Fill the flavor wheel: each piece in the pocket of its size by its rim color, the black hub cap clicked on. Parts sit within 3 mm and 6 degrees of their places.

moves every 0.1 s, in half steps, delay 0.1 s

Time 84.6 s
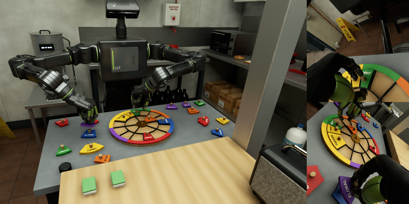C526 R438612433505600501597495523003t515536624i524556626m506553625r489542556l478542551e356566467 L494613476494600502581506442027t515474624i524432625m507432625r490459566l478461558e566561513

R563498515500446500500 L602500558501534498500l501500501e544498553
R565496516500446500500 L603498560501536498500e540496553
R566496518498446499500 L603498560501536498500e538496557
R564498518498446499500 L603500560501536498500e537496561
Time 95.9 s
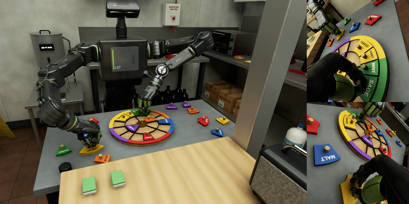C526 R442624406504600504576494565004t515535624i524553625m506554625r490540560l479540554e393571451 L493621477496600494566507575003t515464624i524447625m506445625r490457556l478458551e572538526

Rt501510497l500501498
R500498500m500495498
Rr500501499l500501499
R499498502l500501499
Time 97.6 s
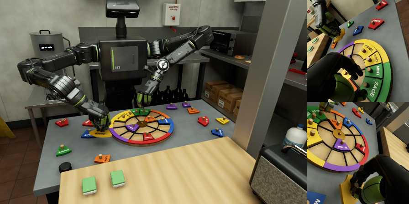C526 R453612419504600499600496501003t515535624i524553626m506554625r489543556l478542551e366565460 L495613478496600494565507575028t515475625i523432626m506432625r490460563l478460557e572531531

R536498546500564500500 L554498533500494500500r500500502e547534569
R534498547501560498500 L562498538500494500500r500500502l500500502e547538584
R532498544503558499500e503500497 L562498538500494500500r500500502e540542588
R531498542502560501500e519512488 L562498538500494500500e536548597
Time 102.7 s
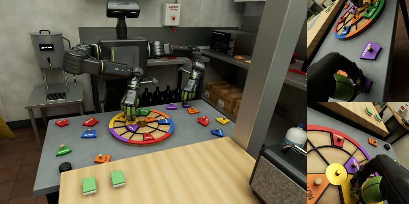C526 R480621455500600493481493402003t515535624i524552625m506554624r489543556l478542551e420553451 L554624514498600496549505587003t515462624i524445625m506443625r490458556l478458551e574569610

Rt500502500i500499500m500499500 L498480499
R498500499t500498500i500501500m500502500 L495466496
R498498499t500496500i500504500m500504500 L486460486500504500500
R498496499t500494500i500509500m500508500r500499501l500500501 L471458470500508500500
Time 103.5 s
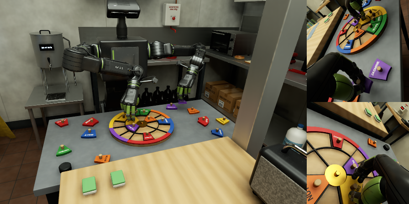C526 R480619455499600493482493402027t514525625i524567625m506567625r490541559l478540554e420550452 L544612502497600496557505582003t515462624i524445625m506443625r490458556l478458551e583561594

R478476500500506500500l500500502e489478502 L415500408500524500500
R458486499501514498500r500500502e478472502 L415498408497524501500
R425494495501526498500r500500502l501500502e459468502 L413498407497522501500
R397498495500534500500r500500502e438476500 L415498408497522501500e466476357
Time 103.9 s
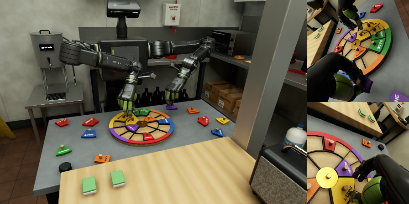C526 R476614455500600493476493403028t515525624i524568625m506568626r490541563l478540556e417543452 L526611482496600497571505570003t515462624i524445625m506443625r490458556l478458551e586548560

R381496494500538500500r500500502l501500502e425474502 L416498406498524499500e455488365
R374496493502542501500e414480506 L416498406498524499500e445502373
R374498493502544501500r500499501e405496509 L416500406499522502500e439516383
R374498493502542501500l500500501e396506514 L417500407497522501500e431526393
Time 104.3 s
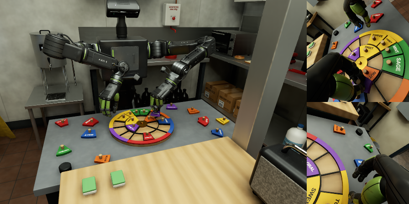C526 R451613453499600494450494413028t514525624i524568625m506568626r490541565l479540558e401537453 L507611461496600498582504557003t515462624i524445625m506443625r490458556l478458551e576545530

R374498493502542501500e391508523 L417498407497524501500e421530398
R374498493501542503500 L419498410498522499500i498506498m500506497r500499500
R376498494501542503500 L422498413498520499500
R380498495499542502500 L432498425495520502500
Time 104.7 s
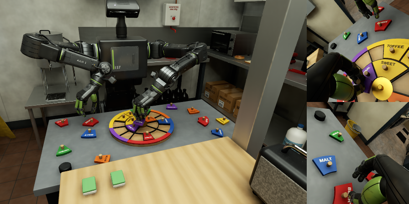C526 R420613451497600497423495437028t514525624i524568625m506568626r490540566l478540559e370540460 L487612438496600499592505540003t515462624i524445625m506443625r490457556l478458551e554553503

R386498496500540500500 L454504451490514505500
R401498497502534501500 L478508474485506507500
R434498499501524503500 L495512492481502510500
R468500501499512502500 L504516501483500511500e521518512
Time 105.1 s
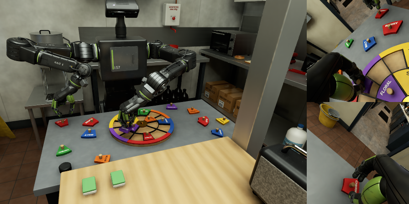C526 R397614450496600499408496460028t514525624i524568625m506568626r490540566l478540559e351546473 L477613428492599492595511531003t515462624i524445626m506443625r490457556l478458551e548559499

R487500500499506502500 L505516504488500508500e515514510
R494498500499504502500 L503510503492500505500
R496498500 L501504503
hold
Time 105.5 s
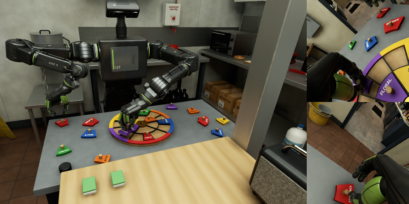C526 R394614450495600499407495464028t514525624i524568625m506568626r490540566l478540559e349547474 L478616428486598484594518530003t515462624i524445626m506443625r490457556l478458551e551561501

hold
hold
hold
hold
R503498503 L503498503
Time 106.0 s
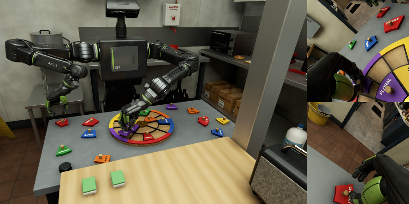C526 R393614450495600498407495465028t514525624i524568625m506568626r490540566l478540559e349547474 L478616428486598483594518530003t515462624i524445626m506443625r490457556l478458551e551562501

L504498506
R503496503
hold
hold
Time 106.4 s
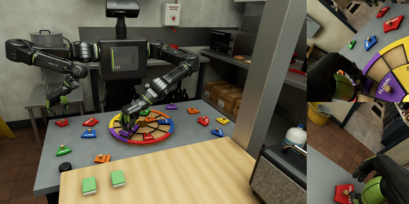C526 R393614450495600499407495465028t514525624i524568625m506568626r490540566l478540559e349547474 L478616428486598483594518530003t515462624i524445626m506443625r490457556l478458551e551562501

hold
R507516503t501506500i500495500m500494500 L501504503498502499500
R513532505 L502510505
R511538506i500495500m500494500 L502512505498502499500
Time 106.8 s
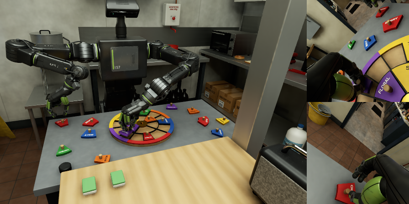C526 R395618450495600498407495465020t515529625i524565625m506564626r490540566l478540559e351548472 L478618428486598483594518529003t515462624i524445626m506443625r490457556l478458551e551563501

R509536505t500505500i500495500m500494500 L503508503
R505524504t500504500i500495500m501494500 L504504508
R503512503t500504500i500495500m501494500 L507500511
R501504503t500505500i500495500m500494500 L508498514
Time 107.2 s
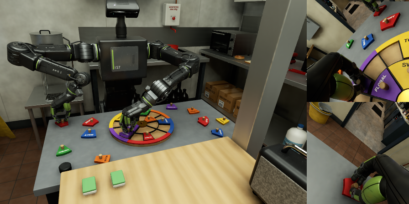C526 R396623451495600499407495465010t515533625i524560625m506558626r490540566l478540559e353550470 L479619429487598483594518528003t515462624i524445626m506443625r490457556l478458551e552564502

Rt500501500i500495500m500499499 L507498511503500499500
Rt499500500i500495500 L501502503511500493500
Rt500503499i499499500m500497499 L497506497522500487500
Rt500508498i499498499m500495499r500500499 L498508495522500487500
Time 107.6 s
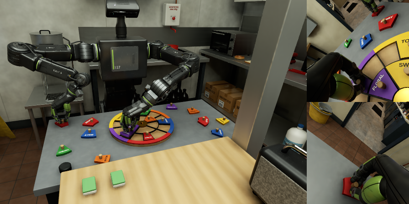C526 R396624451495600498407495465007t515534625i524555626m507556625r490540566l478540559e353550469 L479620430490599488595514529003t515462624i524445626m506443625r490457556l478458551e552563501

Rt501511497m499494499r500500497l501500497 L497506497514500490500
Ri499497498 L500502500
Rr500500497 L501500503503500499500
Ri499495498r500500497l501500498
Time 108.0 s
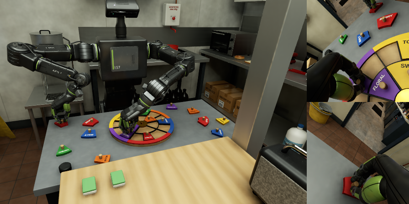C526 R396624451495600498407495465003t515537624i524556625m506554626r490540563l479540557e354550469 L479621429495600497595505530003t515462624i524445626m506443625r490457556l478458551e545561497

Rm500496498l500500498
R501494503r500500497l500500498 Lt502493498i499505498m500504498
R501482503r500501497l500500498 Lt500498499i500502499m500502499
R501470503500498500500 L501498503t500501500i500499500m500499500
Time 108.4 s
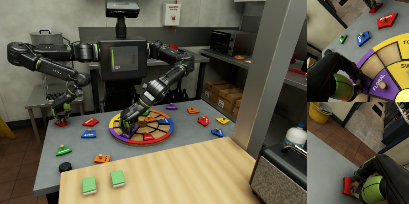C526 R396623451495600499407495465003t515537624i524556625m506554626r490540560l479540554e353550469 L479621429495600498595505530003t515462624i524445625m506443625r490457556l478458551e545561497

R511462500500492500500r500501498l500501498 L501496503t500503500i500497500m500497500
R525458497500484500500t500509497r500501498 L501494503t500505500i500495500m500495500
R546458492500470500500l500501498e522470487 L501488503t500512500i501487500m500488500r500502503l500500503
R565464486500456500500i499494498m500495498e536466479 L501478503i499489500r500503504l500501503
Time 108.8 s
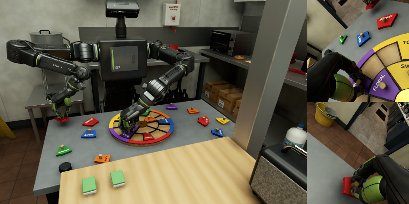C526 R399615450496600498410495456003t515537624i524556625m506554626r490541558l478541552e353547470 L479620429495600498595505530011t515466624i524441625m506439625r490457556l478458551e545561497

R577478482500446500500r500501499l500501499e541474475 L501468503t500507500i499493500m500495500r500502506l501502506
R580490481500442500500t500510497e543480476 L503462503l500501503
R580498481500442500500i498494498r500501499 L515472506500496500500l500500503
R582498482498442499500t501512496m500495497r499501499 L532486506500488500500r500500502l500500502
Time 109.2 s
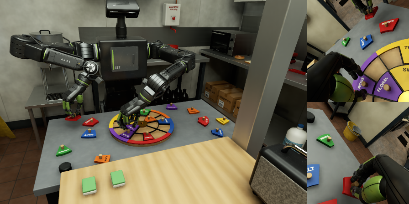C526 R416612445496600497435495424003t515537624i524556625m506553626r490542556l478542551e362541465 L480614429495600498595505530028t515475624i523432626m506431625r490460562l478460556e545558497

R584498482499442497500 L563496509500478500500r500500502e543478527
R582498480501442498500 L589498512500468500500r500500502e561476542
R582498480500442500500i499493498r500501500 L606496514500462500500r500500502l501500501e569484554
R582498480500442500500 L611496516500462500500r500500502e564482556
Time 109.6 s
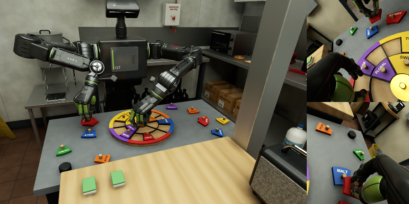C526 R434612440498600496474495404003t516537624i524556625m506553625r489543556l478542551e369539461 L495613431496600497588505548028t515475624i523432626m506432625r490460564l478460558e555554504

R582498480499442497500 L611498516500460500500e557478558
R581498479499442497500 L611498516500460500500l500501501e551482558
R581498479501442498500 L612498514500460500500e545490556
R581498479501442498500 L612498514500460500500e539486555
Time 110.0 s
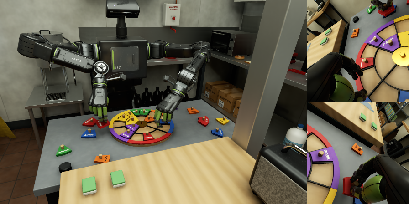C526 R452612435500600495517495402002t516537624i525556626m506553625r490543556l478542551e375538459 L519613434497600496569506572028t515475624i523432626m506432625r490460566l479461559e568550517

R581498479501442498500 L612498514500460500500
R581498479501442498500e532500489 L610498514500460500500
R579498478501442496500t500511497i497492497m500496498e538496489 L610498514500460500500
R579498478501442498500 L610498514501460498500
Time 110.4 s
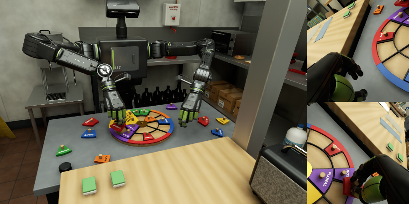C526 R472612430502600496563496422002t516537624i525556626m506553625r490543556l478542551e384538456 L547613437497600495541506591028t515475624i523432626m506432625r490460566l478461560e577547531

R574498479501444498500 L610496514501460498500
R569498481499450497500 L610498516500460500500e512494530
R551500485492464499500 L606498514500462500500e509494522
R531508492485478501500 L594496512501466498500e507504515
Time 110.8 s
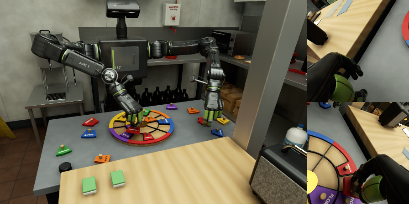C526 R486612426503600496585495448002t516537624i524556626m506553625r490543556l478542551e392538454 L569613439499600494515506599028t515475624i523432626m506432625r490460566l478461560e580546538

R511516500480490501500 L565496509501476498500e507512511
R499522504480498501500 L534500506501486498500e504514506
R497516503485500499500 L514500503e501506498
R497514501492500499500 L506500500500498500500
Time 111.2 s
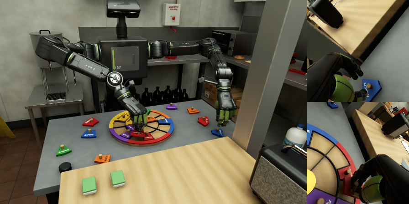C526 R489616426502599483589490455002t515537624i524556626m506553625r490543556l478542551e396540453 L582614441500600495499505600028t515475624i523432626m506432625r490460566l478461560e582547541

L502496501500498500500
hold
hold
R497498503
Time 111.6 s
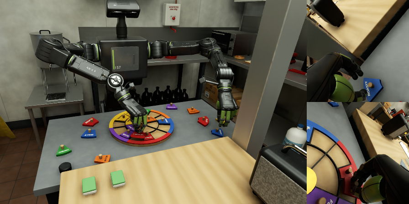C526 R489617425503598481589489455002t515537624i524556626m506553625r490543556l478542551e396542452 L583614441500600495498505600028t515475624i523432626m506432625r490460566l478461560e582547541

Rm500497499
hold
R496498500 L494498500
R491500501 L492496499
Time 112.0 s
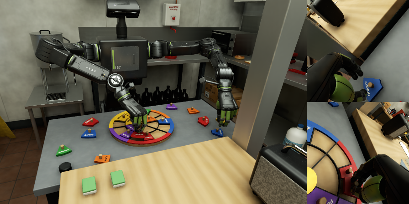C526 R489617425503598481589489455002t515537624i524556626m506553626r490543556l478542551e396542452 L583614441500600495498505600028t515475624i523432626m506432625r490460566l478461560e582547541

hold
hold
L497498501
hold
L497500501t500495500i500505500m500505500
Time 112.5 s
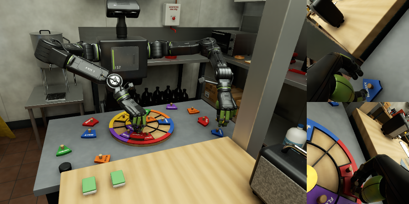C526 R488617425503598481589489455002t515537624i524556626m506553626r490543556l478542551e395542452 L582614441500600495498505600028t515475624i523432626m506432625r490460566l478461560e582547541

R496500500496506499500 L493512502
R494502498493510495500 L490528503i500506500m500505500
R494506498495508496500 L490536503t500496500i500506500m500505500
R496508500 L493536502t500496500i500506500m500505500
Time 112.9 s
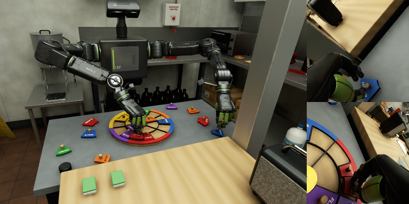C526 R488618425503598478587487452002t515537624i524556626m506553626r490543556l478542551e395544452 L581617441500600495498505600019t515470624i523437626m506436625r490460566l478461560e582548540

R498504506 L496526500i500506500m500505500
R500500511 L497514501t500496500i500506500m500505500
R500498513 L497504501t500496500i500506500m500505500
R500500513 Lt500496500i500506500m500505500
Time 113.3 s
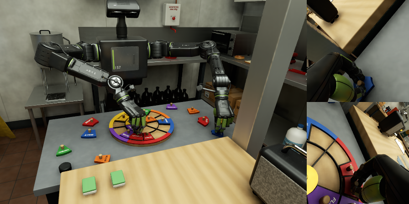C526 R488619426503597477586486451002t515537624i524556626m506553626r490543556l478542551e395546451 L581624441500600495498505600008t515466624i524444626m506443625r490460566l478461560e581551539

R497502503511500498500e504490501 Lt500499499i500502499m500501499
R497508497525500497500 Lt501494498i499503498m500502498r500500499l501500499
R498508495527500497500 Lt501490496i498505497m500504497r500500497l501500497
R498504495520500499500 Lt502488497i499502498
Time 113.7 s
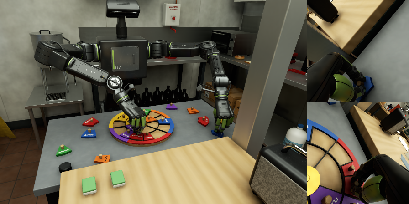C526 R488620426505599488585490449002t515538624i524556626m506553626r490543556l478542551e395543452 L581624441500600495498505600005t514466624i523449626m506445625r490460566l479461559e581551539

R498502499 Lt502491498i500500499m500503499r500500497
R499500502503500499500 Li500500499r500500497l501500497
Rt500509496m500498499 Li500500499
Rt500510496i498491496m500497499 Li500500499r500500497
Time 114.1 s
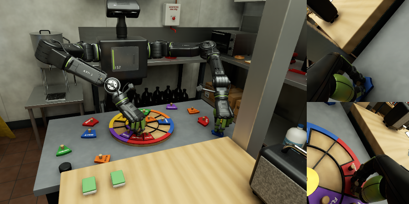C526 R488621425505600494585493448002t515537624i524556626m506553626r490543556l478542551e396543452 L581624441500600495498505600004t514466624i523449626m507445625r490460562l479461556e581551539

Li500500499r500500497l500499498
hold
Rt500506498i499495498m500499499 L497490503
R499496504t500501500i500499500m500501500 L497476503t502491497i500500499r500499498l500499499
Rt500498500i500502500m500502500 L493464502
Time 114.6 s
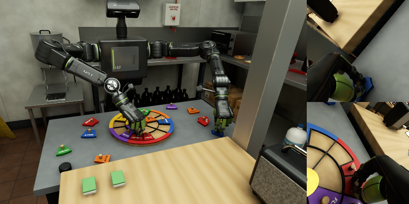C526 R488621425505600494585493448003t515537624i524556625m506553626r490543556l478542551e396543452 L581623441500600495498505600004t514466624i523449626m507444625r490460559l479460553e581551539

R499494504t500496500i500504500m500504500 L480458503
R497492501t500491500i500509500m500512500r500499502l500499501 L457458507i500500499r500499499l500499499
R497486501t500488500i500512500m500516499r500498503l501498503 L427460511500498500500
R497476501t500493500i500508500m500512500r500496505l501497504 L405468513500496500500e494474498
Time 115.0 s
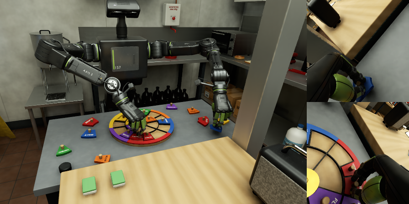C526 R488620426505600495585493449012t515533624i524560625m506558625r490543556l478542551e396542452 L576615441500600495498505600004t514465624i524449626m507444625r490459557l479459552e582547541

R497464501m500504500r500499506l501499505 L392482515501496498500t502491497i500500498r499499499
R493466495r500500504e495478507 L387494515500496500500t502489497m499504498
R486480486500504500500r500500502l501500503e494486504 L387498515500494500500t502489497i499503498m499505498r499499499
R472494472500512500500m500499500r500500502l500500502e486496503 L390498514i498504498
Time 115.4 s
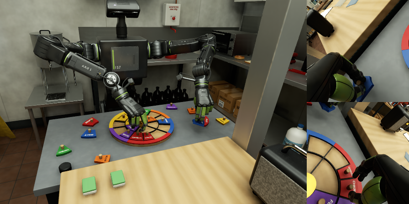C526 R488614425505600494585493449028t515525624i524568625m506569625r490541563l478539557e395539453 L554611444500600495496505600004t515464624i524447625m506444625r490458556l478458551e580542539

R454498451503520499500r500500502l500500502e475502503 L388496513500496500500i498505498m500506497
R441500435503526499500r500500502l500500502e471506504 L387500515501496503500i498506498
R435496429500528500500r500500502 L387498515499496502500
R433498428500528500500 L393498517500496500500
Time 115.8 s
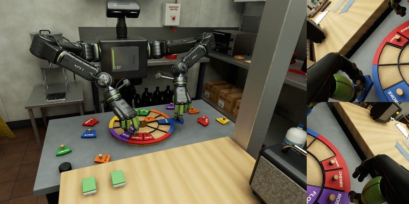C526 R479614415505600495578493437028t515525624i524568625m506568625r490541565l478539559e390538454 L530611447500600495493505600003t516464624i524447625m506444625r489458556l478458551e575539530

R434498426502530501500e472528500 L398498515500496500500
R436498427502530501500e477528500 L414500513501496498500
R439498430502528501500e489512500 L439504509500498489500
R451496443500522500500 L466510506500500483500
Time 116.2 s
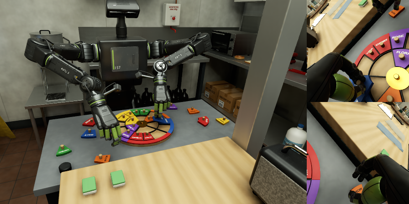C526 R464614399504600496562494422028t515525624i524568625m506568625r490540566l478539560e383543454 L508612450501600495489505599003t516464624i524447625m506444625r489458556l478458551e566539517

R468498465499514502500 L485520505499500480500t499490497i499505498
R485500484499508502500 L497522503498500482500
R494498493 L501518503500500489500
R498498499498502499500 L501510503500500494500e483500487
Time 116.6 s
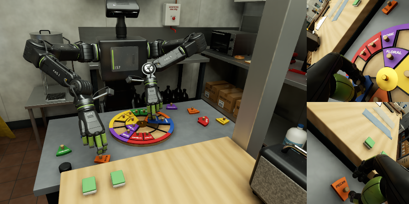C526 R456614389503600496552495415028t515525624i524568625m506568625r490541566l478539560e383544454 L504616450516599494490507599003t515464624i524448625m506444625r489458556l478458551e557539509

hold
hold
hold
hold
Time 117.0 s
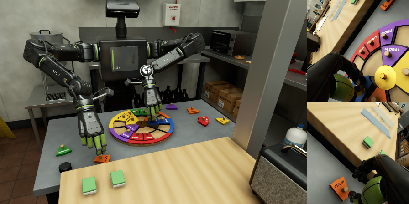C526 R456614389503600495551494414028t515525624i524568625m506568625r490541566l478539560e382544454 L504617450518598494490507599003t515464624i524448625m506444625r489458556l478458551e556538508

R501496503
L503498503
L505500504
L505500504
hold
